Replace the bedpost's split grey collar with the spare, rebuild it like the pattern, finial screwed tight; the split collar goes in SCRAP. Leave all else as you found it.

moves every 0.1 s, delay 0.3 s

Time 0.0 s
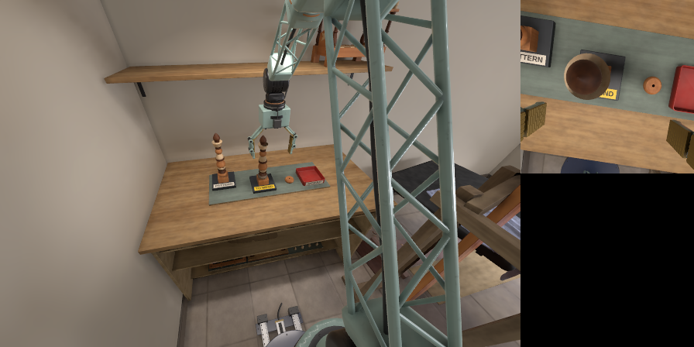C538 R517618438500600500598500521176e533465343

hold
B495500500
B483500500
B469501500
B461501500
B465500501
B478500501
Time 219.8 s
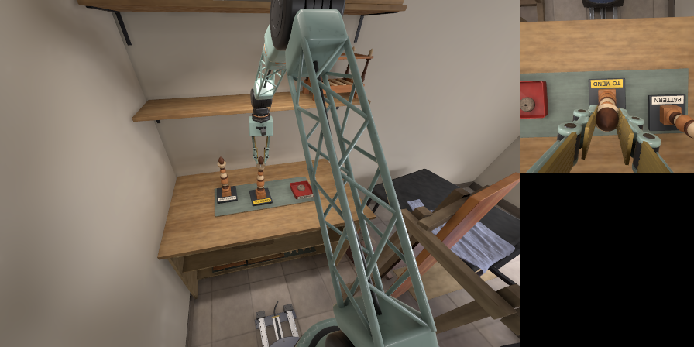C538 R503642465500600498400500497033e523490370

hold
hold
R499504500
R499508500
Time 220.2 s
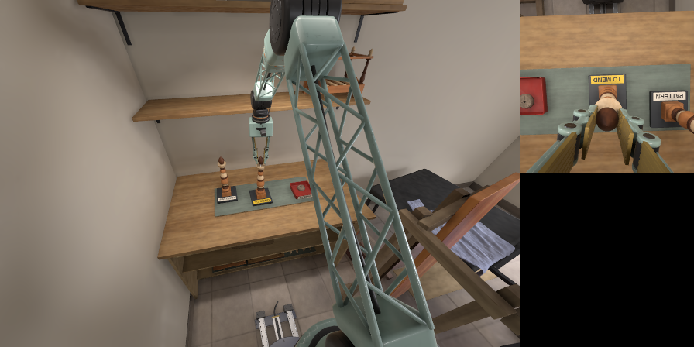C538 R503644467500600500400500498033e523493372

R500510500
R500508500
R500504500
hold
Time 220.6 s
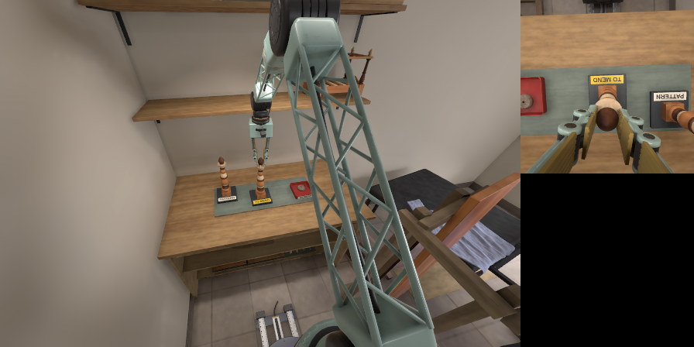C538 R503646467500600500400500498033e523493373

hold
R500502500500505500500
R500502500500511500500
R500502500500524500500
R501502500500535500500
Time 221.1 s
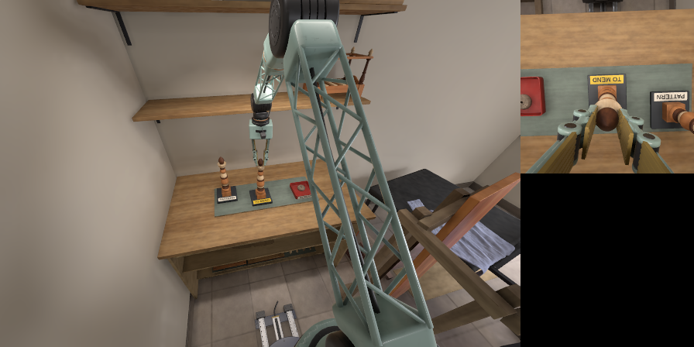C538 R503647467500600500400500498033e523494374

R501502500500541500500
R500502500500542500500
R500502500500543500500
R500502500500543500500
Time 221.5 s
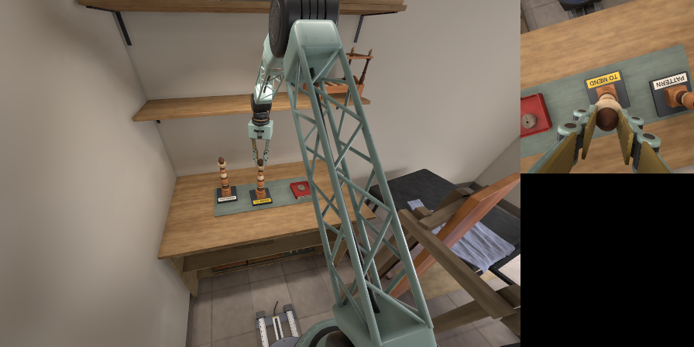C538 R503647467500600500404500529033e523494374

R500502500500543500500
R500502500500543500500
R500502500500543500500
R500502500500542499500
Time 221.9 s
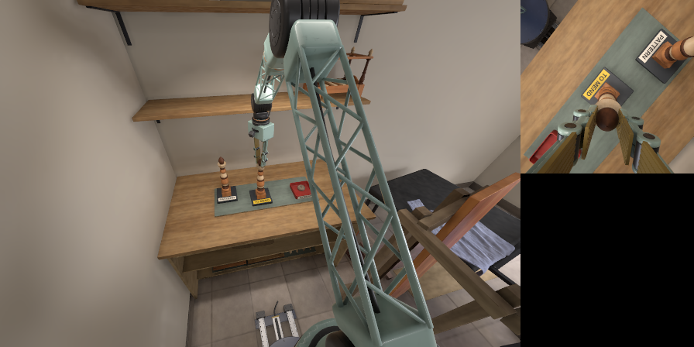C538 R503647467500600500444500583033e523494374

R500502500500542499500
R500502500500543500500
R500502500500543500500
R500502500500543500500
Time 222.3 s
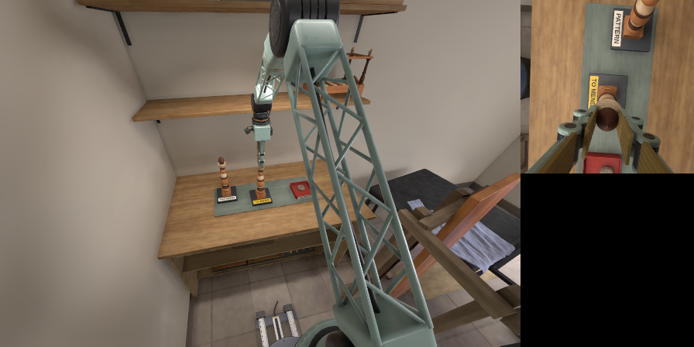C538 R503647467500600500494500600033e523494374

R500502500500543500500
R501502500500543500500
R500502500500542500500
R500502500500542500500
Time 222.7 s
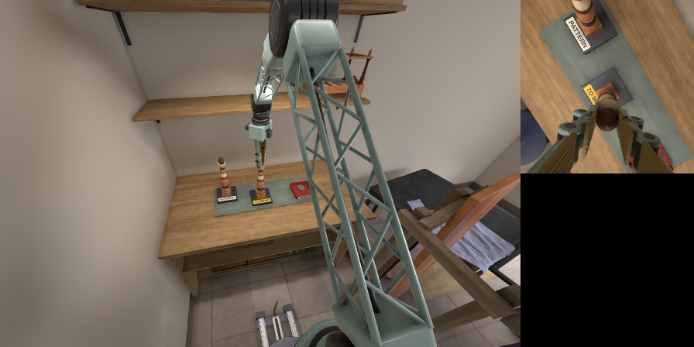C538 R503648467500600500553500585033e523494374

R500502500500543500500
R500502500500543500500
R500502500500543500500
R501502500500543500500
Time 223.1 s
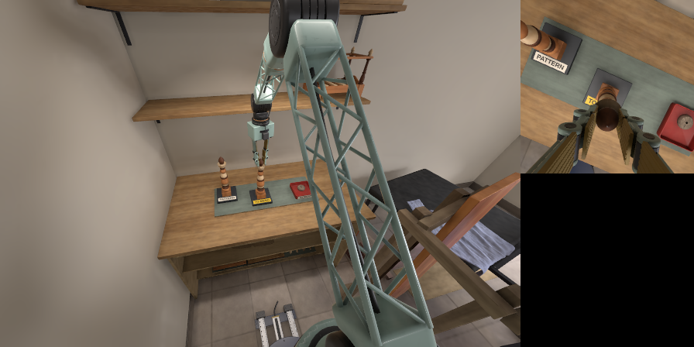C538 R503648467500600500592500539033e523494374

R501502500500543500500
R500502500500543500500
R500502500500543500500
R500502500500542500500
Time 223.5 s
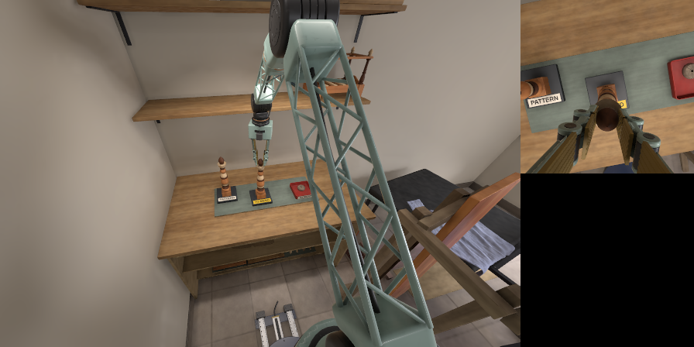C538 R503648467500600500598500479033e523494374

R501502500500542500500
R501502500500543500500
R501502500500543500500
R500502500500543500500
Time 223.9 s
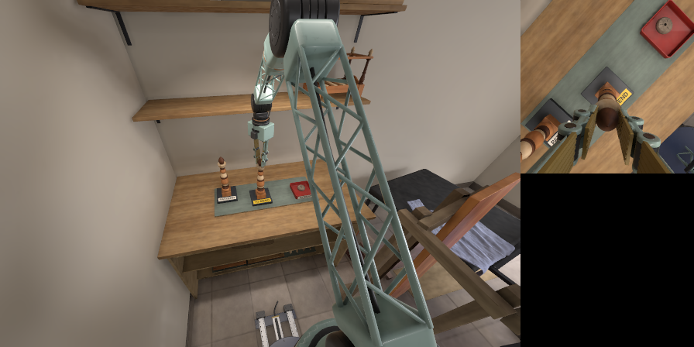C538 R503648467500600500568500426033e523494374

R500502500500543500500
R501502500500543500500
R501502500500542500500
R501502500500543500500
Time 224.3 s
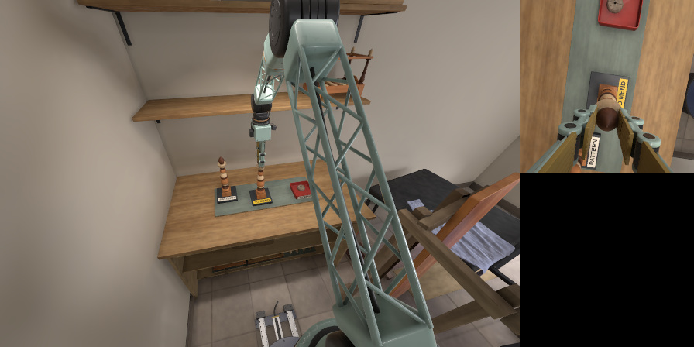C538 R503648467500600500513500401033e523494374

R500502500500543500500
R501502500500543500500
R501502500500540500500
R501502500500536500500
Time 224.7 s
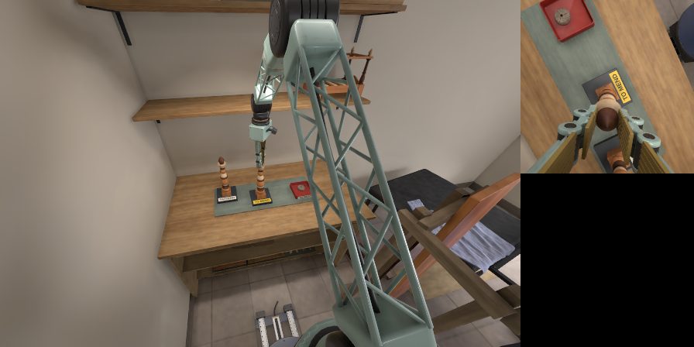C538 R503648467500600500453500411033e523494374

R500502500500526500500
R500502500500513500500
hold
hold
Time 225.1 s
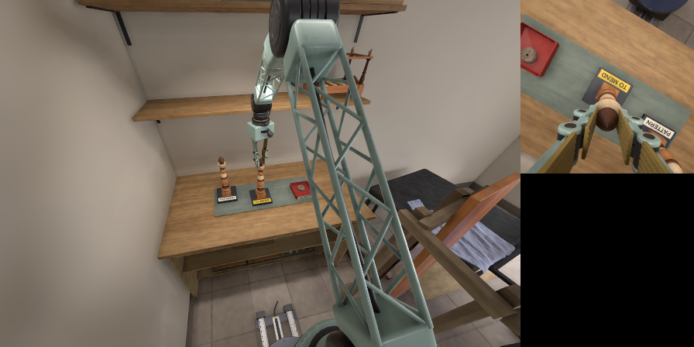C538 R503648467500600500413500451033e523494374

R500500500
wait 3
R500501500500496500511
R500502500500489500500
R500502500500476500500
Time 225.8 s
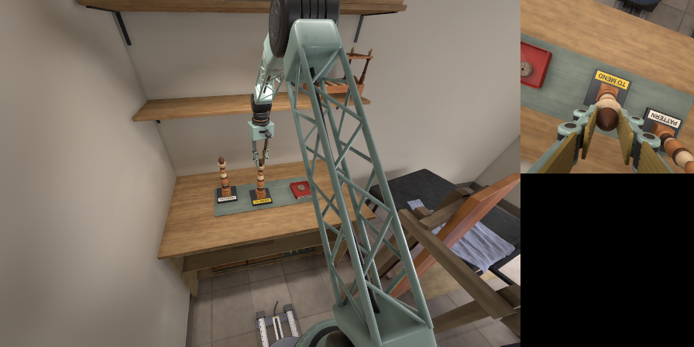C538 R503648467500600500408500461033e523494373

R500502500500465500500
R500500500500459500500
R500499500500458500500
R500500500500458500500
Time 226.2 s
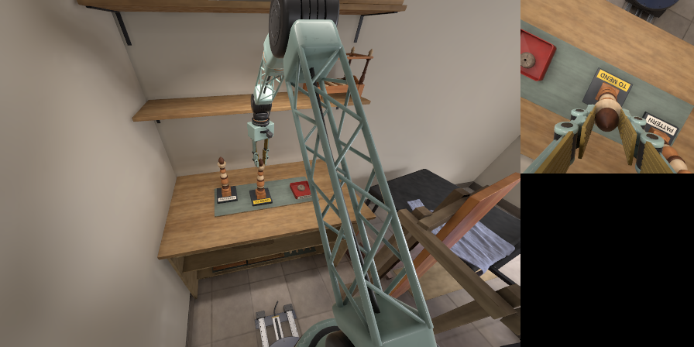C539 R503648467500600500420500440044e523494374

R500500500500458500500
R500500500500458500500
R500500500500458500500
R500500500500458500500
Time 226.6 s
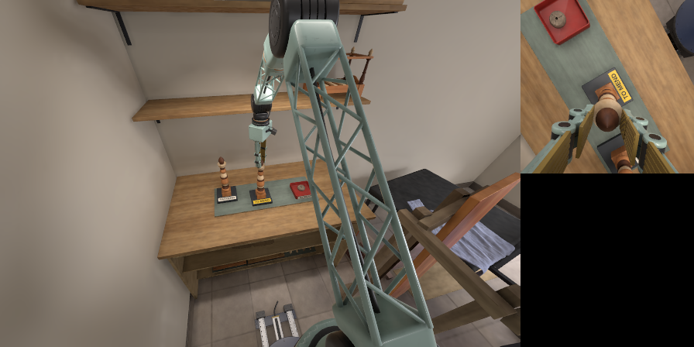C538 R503648467500600500462500408044e523494374

R500500500500458500500
R500500500500458500500
R500500500500458500500
R500500500500458500500
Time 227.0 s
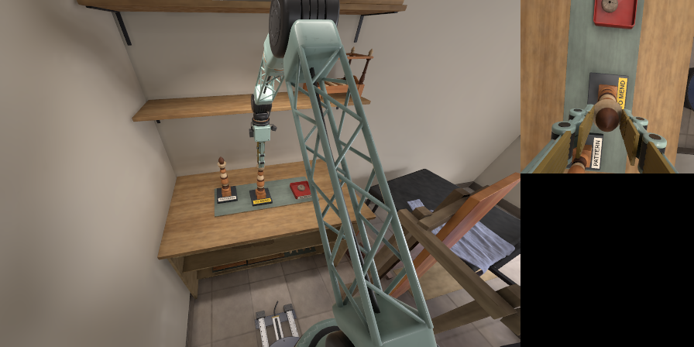C538 R503648467500600500522500403044e523494374

R500500500500458500500
R500500500500458499500
R500500500500458499500
R500500500500459500500
